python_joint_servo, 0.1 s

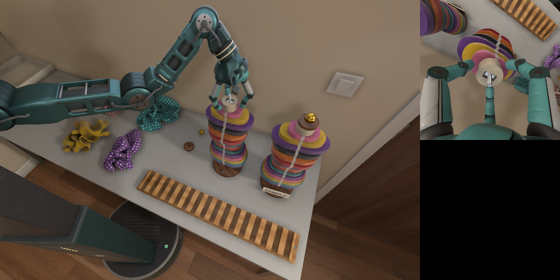R joints 72 73 60 -27 -101 -151, 222 -587 1223, -1 1 -100, 41 91 0, 67, tips 0 -42 153, 36 21 152, -37 21 153. Torso joints 732. Base. Camera -260 -562 1692, 57 6 -82, 2 -100 -6
arm.servo_j([1.251, 1.278, 1.043, -0.464, -1.756, -2.630])
arm.gripper.move(0.067)
arm.move_thumb(0.000, -0.042, 0.153)
arm.move_index(0.036, 0.021, 0.152)
arm.move_middle(-0.037, 0.021, 0.153)
torso.move(0.732)
base.move(0.000, 0.000, 0.000)

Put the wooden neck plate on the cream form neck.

arm.gripper.move(0.070)
arm.move_thumb(0.000, -0.044, 0.153)
arm.move_index(0.037, 0.022, 0.152)
arm.move_middle(-0.038, 0.022, 0.153)
